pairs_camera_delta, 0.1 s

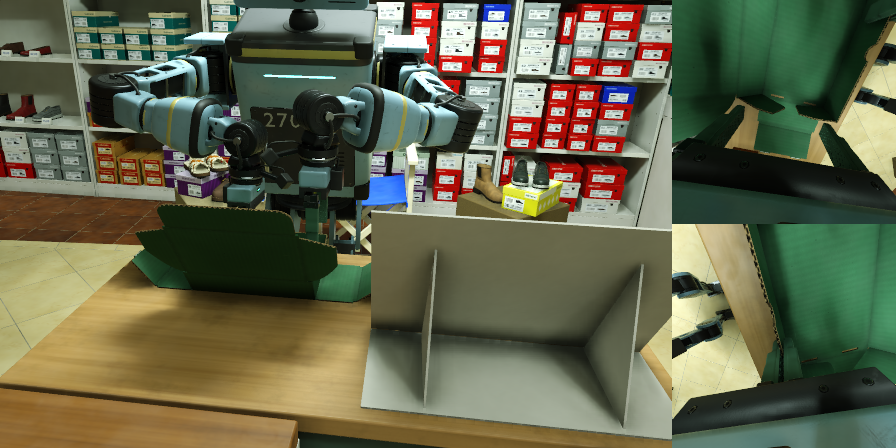R -184 31 1116, -4 95 30, -12 29 -95, 3. L -34 6 980, -2 93 37, 12 -37 92, 105. Base. Camera 494, 2 -93 -37

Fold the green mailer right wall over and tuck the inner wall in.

R: position x=-2 y=+1 z=-2 rotation rx=+0.1 ry=-0.1 rz=-0.2 grip=-2 | L: position x=+0 y=+0 z=+0 | base forward=+0 left=+0 turn_left=+0.0
